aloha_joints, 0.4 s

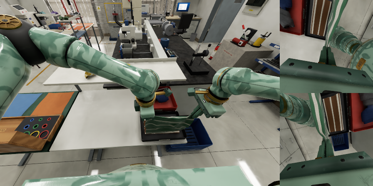R joints 90 74 -94 135 118 -97 0, 315 -272 294, -1 11 -99, 100 0 -1, 2. L joints 109 5 -110 111 118 -73 32, 317 -49 296, 0 -10 -99, -100 0 0, 2. Torso joints 451. Base. Head -3 48. Camera 112 -5 687, 67 -3 -74, -5 -100 0
[1.900, 0.084, -1.916, 1.934, 2.065, -1.271, 0.565, 0.02, 1.569, 1.286, -1.634, 2.354, 2.051, -1.687, 0.006, 0.02, 0.451, 0.000, 0.000, 0.000, -0.051, 0.836]

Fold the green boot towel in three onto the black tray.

[1.869, 0.040, -1.933, 1.916, 2.018, -1.248, 0.594, 0.00, 1.522, 1.331, -1.646, 2.360, 1.988, -1.647, -0.047, 0.00, 0.451, 0.000, 0.000, 0.000, -0.054, 0.838]
